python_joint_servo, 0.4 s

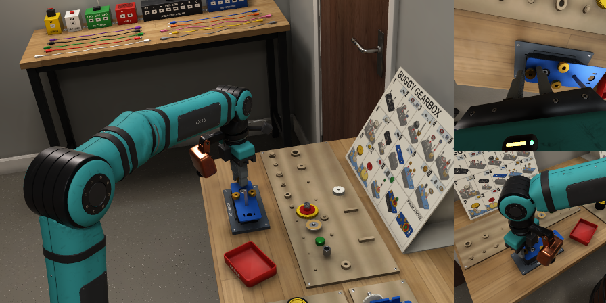R joints 8 7 99 0 73 -148, 714 -89 66, 0 0 -100, -64 -77 0, 26. Camera -428 -597 928, 77 36 -53, 37 -93 -10
arm.servo_j([0.134, 0.123, 1.735, -0.003, 1.281, -2.585])
arm.gripper.move(0.026)

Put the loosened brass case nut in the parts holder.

arm.servo_j([0.135, 0.121, 1.737, 0.002, 1.277, -1.592])
